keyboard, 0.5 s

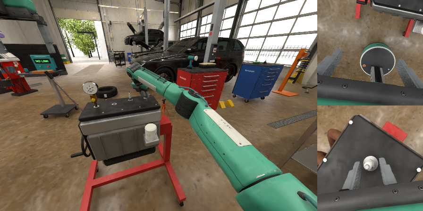R -97 296 710, 19 90 39, 89 0 -45, 37. L -401 0 364, 0 100 0, 95 0 32, 110. Camera 337, 0 47 88, 100 0 0

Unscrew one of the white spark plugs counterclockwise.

R> a1 w1 e3 x37
